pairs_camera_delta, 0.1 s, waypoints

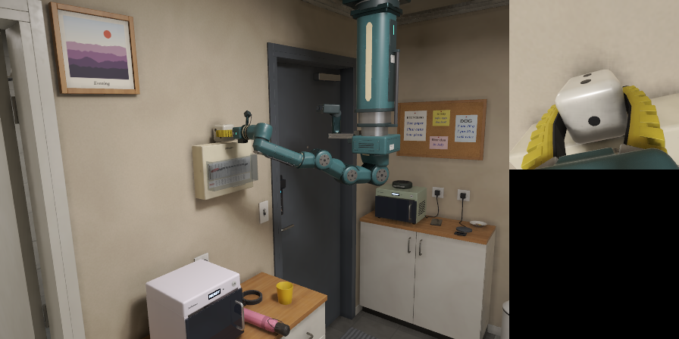R -140 -171 1639, -76 -6 65, 65 -15 75, 76. Base. Camera 902, -4 -99 -16

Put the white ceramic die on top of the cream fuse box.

position x=-1 y=+6 z=+1 rotation rx=-0.3 ry=+0.2 rz=-0.3 grip=-10 | base forward=+0 left=+0 turn_left=+0.0
